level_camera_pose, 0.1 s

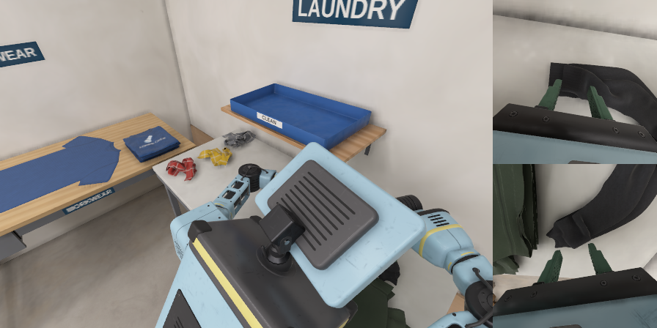R 468 764 490, 13 99 -5, 47 -2 88, 50. L 381 806 734, 56 76 34, 52 -1 -85, 50. Base. Camera 860, -3 59 80, 100 6 0
R617691373513599495547498588050 L595702434556576534552499415050 B500500500

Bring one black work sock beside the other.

R618681375508600497552498585050 L593697433554577534553500415050
